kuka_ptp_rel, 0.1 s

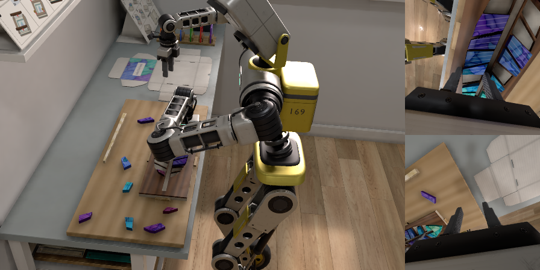R joints 102 80 -105 106 92 -87 -137, 389 -402 169, 0 0 -100, -29 -96 0, 45. L joints 68 2 -94 101 -112 90 12, 295 -72 50, 0 1 -100, 100 4 0, 48. Torso joints 429. Base. Camera 180 1257 1097, 3 -80 -60, -100 -6 3

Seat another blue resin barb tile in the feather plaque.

L: PTP_REL {A1 0.52, A2 1.04, A3 0.71, A4 1.30, A5 0.45, A6 0.48, A7 0.99}
L: GRIP(59.0)
